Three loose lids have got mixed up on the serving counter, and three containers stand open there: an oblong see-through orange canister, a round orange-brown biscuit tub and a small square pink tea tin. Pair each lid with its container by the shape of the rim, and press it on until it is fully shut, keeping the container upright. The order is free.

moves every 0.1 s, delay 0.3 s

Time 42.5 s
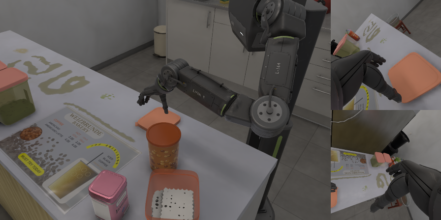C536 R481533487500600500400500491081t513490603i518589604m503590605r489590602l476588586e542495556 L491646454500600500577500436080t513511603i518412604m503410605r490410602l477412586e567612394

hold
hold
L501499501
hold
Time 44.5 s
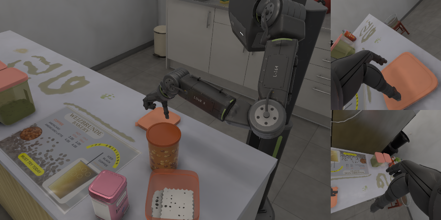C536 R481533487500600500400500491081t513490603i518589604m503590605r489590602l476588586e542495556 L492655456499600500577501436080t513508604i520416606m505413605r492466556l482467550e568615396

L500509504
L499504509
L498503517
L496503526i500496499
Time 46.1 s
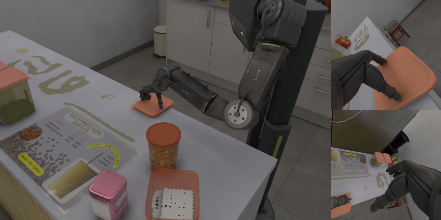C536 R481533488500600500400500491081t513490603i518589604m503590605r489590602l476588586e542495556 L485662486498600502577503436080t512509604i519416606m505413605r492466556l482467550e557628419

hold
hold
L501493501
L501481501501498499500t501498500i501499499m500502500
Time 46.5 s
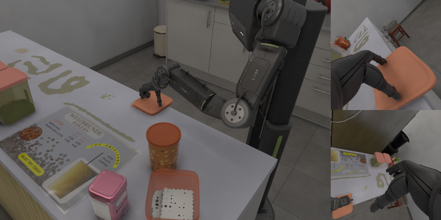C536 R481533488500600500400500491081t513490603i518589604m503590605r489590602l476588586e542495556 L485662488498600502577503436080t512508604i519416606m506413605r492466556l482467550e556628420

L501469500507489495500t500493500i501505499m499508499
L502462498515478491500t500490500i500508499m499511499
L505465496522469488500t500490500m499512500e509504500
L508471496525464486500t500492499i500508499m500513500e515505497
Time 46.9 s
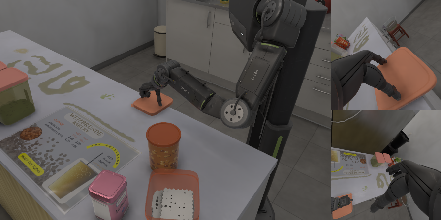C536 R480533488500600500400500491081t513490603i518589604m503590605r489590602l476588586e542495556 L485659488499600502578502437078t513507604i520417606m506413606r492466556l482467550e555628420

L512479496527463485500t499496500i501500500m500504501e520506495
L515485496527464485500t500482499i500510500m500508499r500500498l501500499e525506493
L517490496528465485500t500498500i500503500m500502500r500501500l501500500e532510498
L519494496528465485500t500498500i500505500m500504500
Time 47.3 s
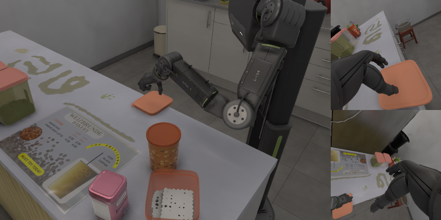C536 R481533488500600500400500491081t513490603i518589604m503590605r489590602l476588586e542495556 L486649487506597523593503463056t513495605i520426605m505427605r492466556l482467550e558629420

L520498496529466484500r500500501l500500501
L520501497529466484500m500501500
L520503497530467484500
L520504497530467484500
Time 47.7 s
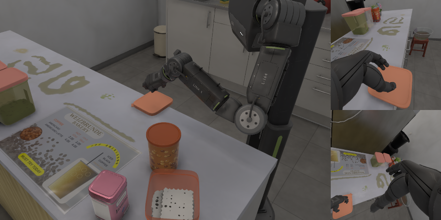C536 R481533488500600500400500491081t513490603i518589604m503590605r489590602l476588586e542495556 L491644487506583556600491503043t513488605i520432605m505432605r492467555l482468550e568632419

L520504497531468484500
L521504498531469483500
L521504498532469483500e550500531
L522504499532470483500e547496524
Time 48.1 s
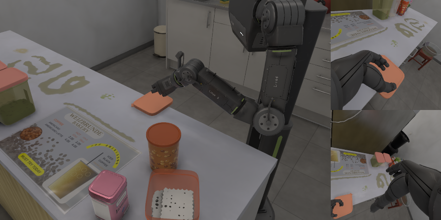C536 R481533488500600500400500491081t513490603i518589604m503590605r489590602l476588586e542495556 L498644486490555583586464535042t513488605i520433605m505433605r492466556l482467550e590638429

L522505499532470483500e543492513
L523505500533471482500e540489508
L523507500534472482500e539487507
L523509501535472482500e537485506
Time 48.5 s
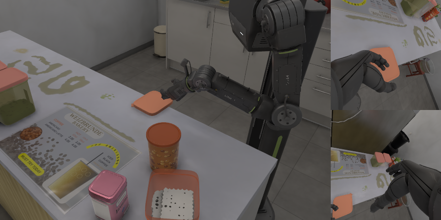C536 R481533488500600500400500491081t513490603i518589604m503590605r489590602l476588586e542495556 L504645486466527590562434543042t513488605i520433605m505433605r492466556l482467550e606637438

L523513501535473482500e534485502
L521518502535474482500e530485503
L517529502532477483500e522488501
L513538503528480485500e514492503
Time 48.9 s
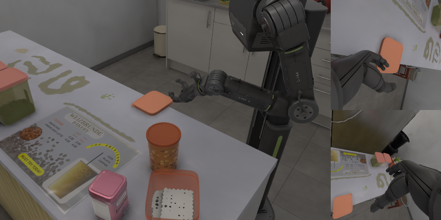C536 R481533488500600500400500491081t513490603i518589604m503590605r489590602l476588586e542495556 L510646485440502580534410527042t513488605i520433605m505433605r492466556l482467550e619633440

L508541502519487490500
L504537501510493495500
L502524500
L501512500
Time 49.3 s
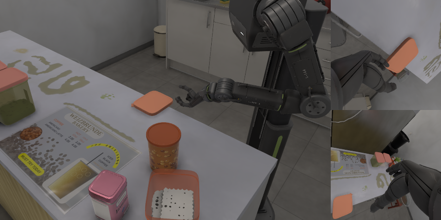C536 R481533488500600500400500491081t513490603i518589604m503590605r489590602l476588586e542495556 L514654485422490562514401501042t513488605i520433605m505433605r492466556l482467550e624630441

hold
hold
hold
L492501504
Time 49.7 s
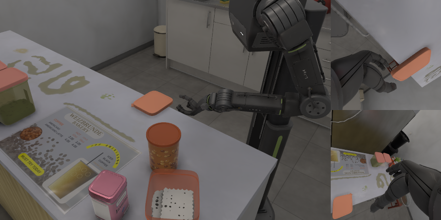C536 R481533488500600500400500491081t513490603i518589604m503590605r489590602l476588586e542495556 L515663485418488556510401493042t513488605i520433605m505433605r492466556l482467550e624630440

L484503507
L479504509
L478504510
L480502511
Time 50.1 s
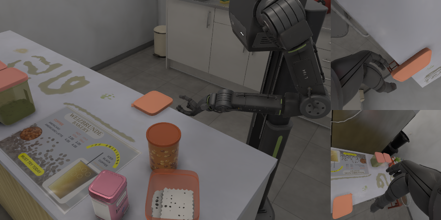C536 R481533488500600500400500491081t513490603i518589604m503590605r489590602l476588586e542495556 L515664485418488556510401493042t513488605i520433605m505433605r492466556l482467550e623630440

L482500511
L485500511
L488499510
hold
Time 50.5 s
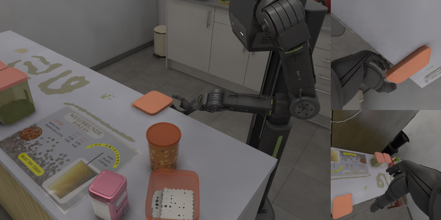C536 R480533488500600500400500491081t513490603i518589604m503590605r489590602l476588586e542495556 L506665489418488556510401493042t513488605i520433605m505433605r492466556l482467550e615635445

hold
hold
Lt500497500i500503500m500503500
Lt500495500i500505500m500505500
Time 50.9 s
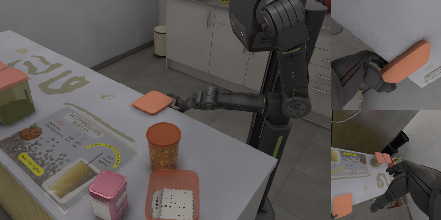C536 R481533488500600500400500491081t513490603i518589604m503590605r489590602l476588586e542495556 L502665492418488556510401493042t513488605i520433605m505433605r492466556l482467550e613636448

Li500505500m500505500
Lt500495500i500505500m500505500
Lt500495500i500506500m500505500
Lt500495500i500506500m500505500
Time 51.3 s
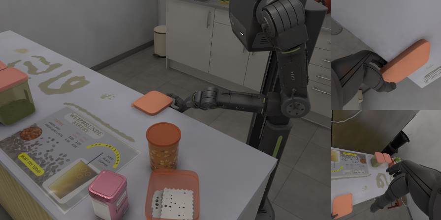C536 R481533488500600500400500491081t513490603i518589604m503590605r489590602l476588586e542495556 L502665492418488556510401493036t513485605i520437605m505437605r492466556l482467550e612636448

Lt500495500i500506500m500505500
Lt500495500i500506500m500505500
Lt500495500i500506500m500505500
Lt500495500i500506500m500505500
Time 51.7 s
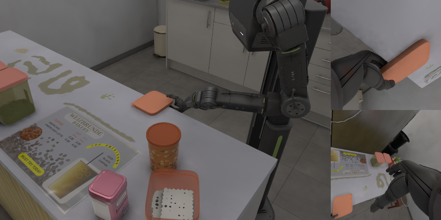C536 R481533488500600500400500491081t513490603i518589604m503590605r489590602l476588586e542495556 L502665492418488556510401493025t513480605i520443606m505442605r492466556l482467550e612636448

Lt500494500i500506500m500505500
Lt500494500i500506500m500505500
Lt500494500i500506500m500505500
Lt500494500i499505500m500505500
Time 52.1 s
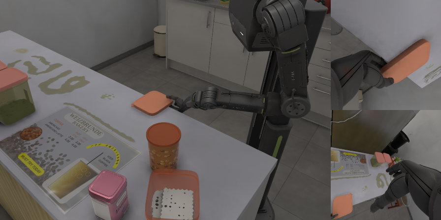C536 R481533488500600500400500491081t513490603i518589604m503590605r489590602l476588586e542495556 L502665492418488556510401493011t513474605i520451606m505449605r492466556l482467550e612636448

Li499503499m500505500
Lt501490497i498506498m500503499r500500499
Lt503477490i497512495m499507495r500500498l500500498
Lt504467481i495517492m499513491r500500497l501500498
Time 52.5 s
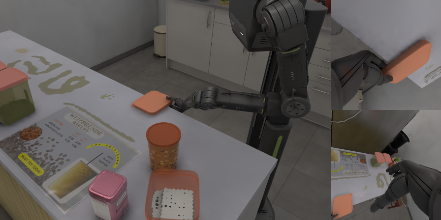C536 R481533488500600500400500491081t513490603i518589604m503590605r489590602l476588586e542495556 L502665492418488556510401493002t513469606i520455606m505455606r492466556l482467550e612636448

Lt505466479i495518490m499514490l501500498
Lt505466480i494519491m499515491r500500498l501500498
Li494518491r500500498
Lr500500498l500500498
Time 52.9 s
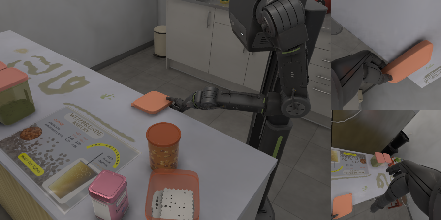C536 R481533488500600500400500491081t513490603i518589604m503590605r489590602l476588586e542495556 L502665492418488556510401493000t512467605i521457606m504456605r492466554l482467549e612636448

Lr500500498l500500498
hold
L500500500t506465480r500500498l500499498
hold
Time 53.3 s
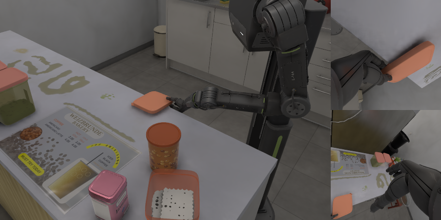C536 R481533488500600500400500491081t513490603i518589604m503590605r489590602l476588586e542495556 L502665492418488556510401493000t512467605i520457606m506456604r492466552l483467547e612636448

hold
L501500500r500499498l500499499
L501500500
hold
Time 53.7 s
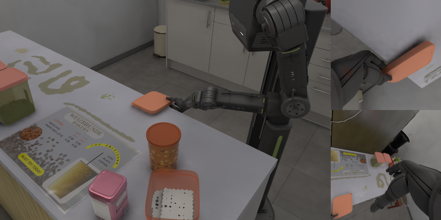C536 R481533488500600500400500491081t513490603i518589604m503590605r489590602l476588586e542495556 L502665492418488556510401493000t512467605i520457606m506456604r492466549l482466544e612636448

hold
L501490500
L501479500r500499499l500499499e502499503
L500467499e503499505
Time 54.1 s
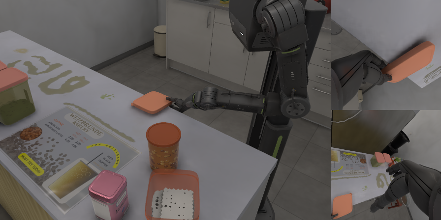C536 R481533488500600500400500491081t513490603i518589604m503590605r489590602l476588586e542495556 L502665492418488556510401493000t512467605i520457606m506456604r492466548l482466543e612636448

L497461496500499500500e501500506
L491456489500498501500
L484454480501496501500
L478452471501495501500
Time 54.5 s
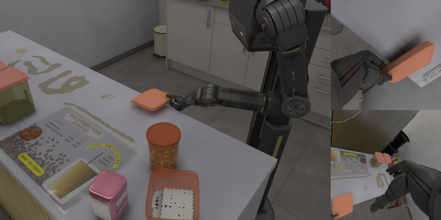C536 R481533488500600500400500491081t513490603i518589604m503590605r489590602l476588586e542495556 L502660491418488557510401493000t512467605i520457606m506456604r492465547l482465543e613636449

L475452464501494502500
L474453459501493502500e469509488
L475454455501493502500e467508484
L477456452501493502500e466506480
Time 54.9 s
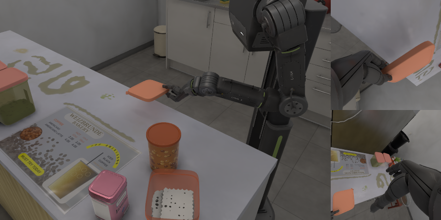C536 R481533488500600500400500491081t513490603i518589604m503590605r489590602l476588586e542495556 L496643484416488553510401493000t512467605i520457606m506456604r492465547l482465542e607638450

L479458449501493502500e467503478
L482463446501492502500e471501475
L485469442501492502500
L489475438501491502500t507465479i495517492r499499500
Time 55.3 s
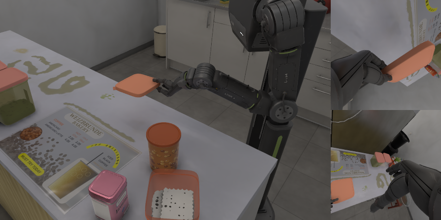C536 R481533488500600500400500491081t513490603i518589604m503590605r489590602l476588586e542495556 L489630471413486547512401493000t512467605i520457606m506456604r492465547l482465542e599640446

L492480435501491502500
L497485434500491502500
L501490433500491502500
L507494433500491502500e509491475
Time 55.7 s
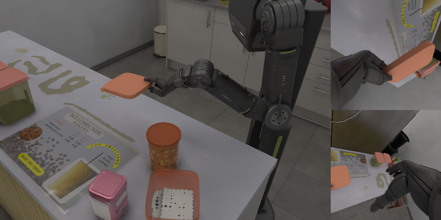C536 R481533488500600500400500491081t513490603i518589604m503590605r489590602l476588586e542495556 L483619451410484539515401493000t512467605i520457606m506456604r492464547l482465542e591640436

L511497433501491502500e514491477
L516498434501491503500e518491480
L520499435501491503500
L525499437500491502500
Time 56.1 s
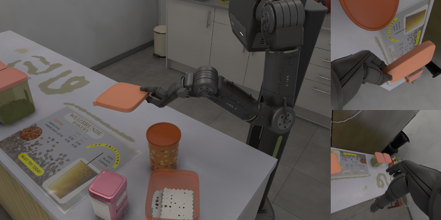C536 R481533487500600500400500491081t513490603i518589604m503590605r489590602l476588586e542495556 L483615426406482529517402494000t513467605i521457606m506456604r491464547l482465542e592637426

L529499439500491502500
L534499441500491502500
L538500443500491501500
L542501446500491501500
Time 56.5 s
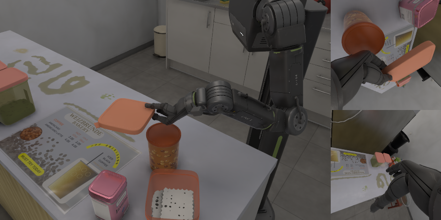C536 R481533487500600500400500491081t513490603i518589604m503590605r489590602l476588586e542495556 L488615406405479521520402494000t513467605i521457606m506456604r491464547l482465542e597634421

L544503450500491501500
L543507458500492501500
L540511465500493500500
L537515472500494500500
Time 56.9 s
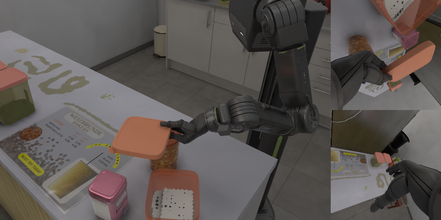C536 R481533487500600500400500491081t513490603i518589604m503590605r489590602l476588586e542495556 L502615384403478510522403497000t513467605i521457606m506456604r491464547l482465542e607631419

L534517476500494500500
L529516480500495500500
L523514485500496500500
L515509491
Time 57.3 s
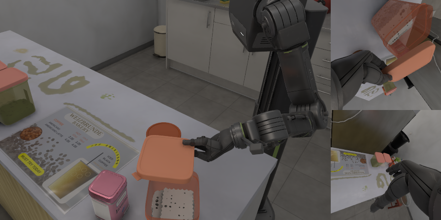C536 R481533487500600500400500491081t513490603i518589604m503590605r489590602l476588586e542495556 L514618372403477504523403498000t513467605i521457606m506456604r491464547l482465542e612630421

hold
hold
Lt508464479m498514492
hold
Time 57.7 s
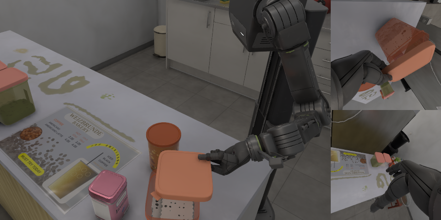C536 R481533487500600500400500491081t513490603i518589604m503590605r489590602l476588586e542495556 L522623366403477499523403499000t513467605i521457606m506456604r491464547l482465542e615630424

hold
hold
Lt507464478m499513493
L501498502
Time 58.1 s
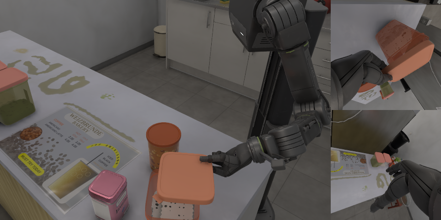C536 R481533487500600500400500491081t513490603i518589604m503590605r489590602l476588586e542495556 L522624366403477499523403499000t513467605i521457606m505456604r491464547l482465542e615630424

hold
Lm498514492
hold
hold
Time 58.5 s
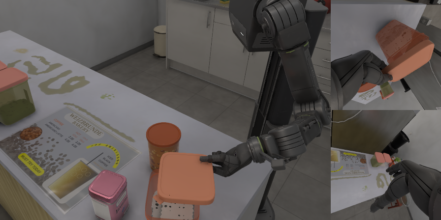C536 R481533487500600500400500491081t513490603i518589604m503590605r489590602l476588586e542495556 L522624366403477499523403499000t513467605i521457606m506456605r491464547l482465542e615630424

L501504501499501502500
L502510501498502503500
L502512501498502503500
L502511501498502503500
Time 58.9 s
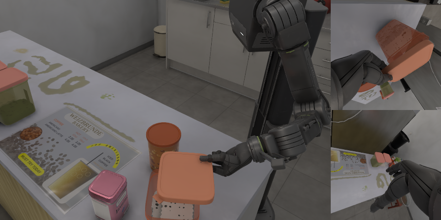C536 R481533487500600500400500491081t513490603i518589604m503590605r489590602l476588586e542495556 L522624366403477499523403499000t513467605i521457606m505456605r491464547l482465542e615630425

L501509501
L501508501t505472485i496513494m499510494
L501505501t502490496i499504498m500504498
Lt500501500i502500500m500499500
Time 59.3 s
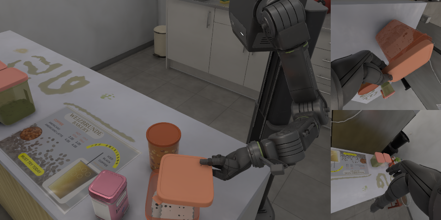C536 R481533487500600500400500491081t513490603i518589604m503590605r489590602l476588586e542495556 L523627366403474502526403500000t513467605i521457606m505456605r491464547l482465542e614631426

Lt501501500i503499500m501499500
Lt501501500i501498500m500498500
Lt501501500i500498500m500498500
Lt501504500i500493500m501494500r500501501l500501501
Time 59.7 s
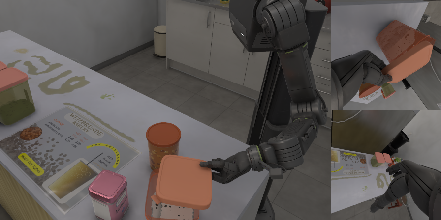C536 R481533487500600500400500491081t513490603i518589604m503590605r489590602l476588586e542495556 L523629366404473502527404501000t512469605i520456606m505456605r491464547l482465542e614632427

Lt500509499i500488499m501489500
Lt499513499i500484499m500485500r500502505l501502504
Lt499510500i499488500m500488501r500501504l500501503
Ll501501505
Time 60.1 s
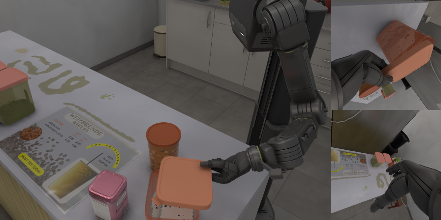C536 R481533487500600500400500491081t513490603i518589604m503590605r489590602l476588586e542495556 L523629366404473502527404501006t513471605i521453606m505453605r491464547l482465543e614632427

Lm500498500r500500502
Ll501500503
Lr500500502
Lt500501500i500499500m500499500r500500502l500500501
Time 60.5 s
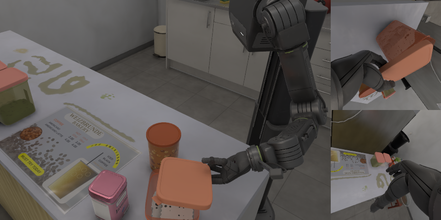C536 R481533487500600500400500491081t513490603i518589604m503590605r489590602l476588586e542495556 L523629366404473502527404501033t512483605i520438605m505438606r491466551l482467547e614632427

L502503502t500506500i500494500m500494500
L504506502t500502500i500498500m500498500r500500502
L510507503t500506500i500494500m500494500
L516505504t500510500i500490500m500490500
